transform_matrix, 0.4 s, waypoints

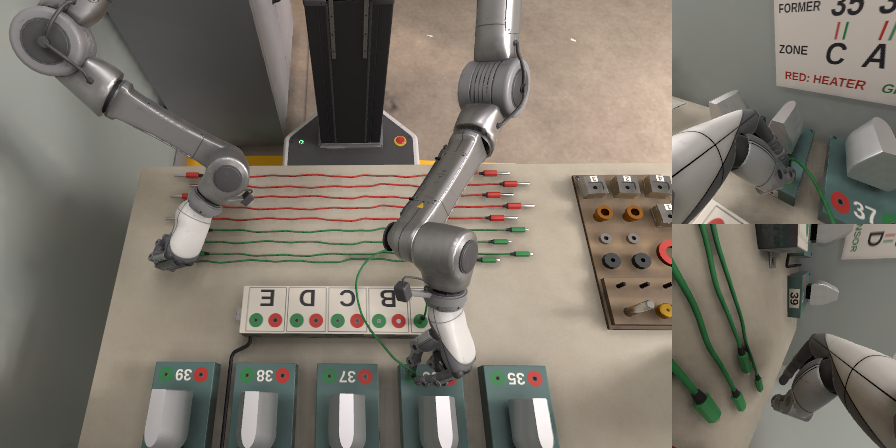R 604 -376 49, 0 -82 -58, 100 0 0, 8, tips 16 33 134, 17 68 136, 7 47 80, -11 43 71. L 832 117 80, 35 -44 -83, -77 -64 1, 0, tips 16 -38 134, 18 -57 135, 7 -47 73, -11 -44 64. Base. Camera 888 8 844, -40 -4 -92, -1 100 -4
right matrix: -0.003 1.000 0.002 0.604 0.575 0.003 -0.818 -0.376 -0.818 -0.001 -0.575 0.049; gripper: 0.008; thumb: 0.016 0.033 0.134; index: 0.017 0.068 0.136; middle: 0.007 0.047 0.080; ring: -0.011 0.043 0.071
left matrix: 0.536 -0.769 0.349 0.832 -0.633 -0.639 -0.437 0.117 0.559 0.013 -0.829 0.080; gripper: 0.000; thumb: 0.016 -0.038 0.134; index: 0.018 -0.057 0.135; middle: 0.007 -0.047 0.073; ring: -0.011 -0.044 0.064
base: 0.000 0.000 0.000

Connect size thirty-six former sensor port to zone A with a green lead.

right matrix: -0.004 1.000 0.001 0.605 0.575 0.003 -0.818 -0.375 -0.818 -0.003 -0.575 0.048; gripper: 0.007; thumb: 0.016 0.034 0.134
left matrix: 0.548 -0.767 0.335 0.831 -0.635 -0.642 -0.430 0.119 0.545 0.022 -0.838 0.066; thumb: 0.017 -0.046 0.132; index: 0.019 -0.051 0.133; middle: 0.007 -0.048 0.073; ring: -0.011 -0.045 0.065
base: 0.001 0.000 0.001
